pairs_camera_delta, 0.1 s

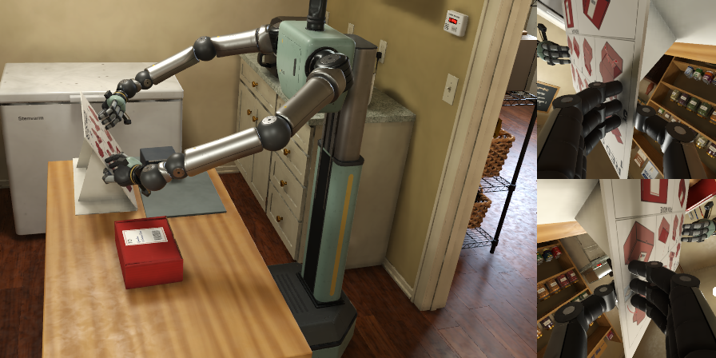R -611 -209 2106, -21 64 -74, 90 -18 -41, 4, tips 0 -11 143, 23 11 146, 0 11 145, -23 11 145. L -492 -30 1776, -73 -11 68, -57 66 -50, 3, tips 0 8 144, 23 -13 147, 0 -13 145, -23 -13 146. Base. Camera 1821, 9 -89 -45

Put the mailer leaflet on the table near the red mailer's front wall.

R: position x=+1 y=-1 z=+0 rotation rx=+0.0 ry=+0.1 rz=+0.1 grip=-4 thumb thumb_x=+0 thumb_y=+11 thumb_z=-5 index index_x=+0 index_y=-7 index_z=-2 middle middle_x=+0 middle_y=-6 middle_z=-2 ring ring_x=+0 ring_y=-4 ring_z=-1 | L: position x=+0 y=+0 z=+0 rotation rx=-0.4 ry=-0.6 rz=-0.2 grip=-3 thumb thumb_x=+0 thumb_y=-17 thumb_z=-10 index index_x=+0 index_y=+15 index_z=-6 middle middle_x=+0 middle_y=+6 middle_z=-2 ring ring_x=+0 ring_y=+10 ring_z=-4 | base forward=+0 left=+0 turn_left=+0.0
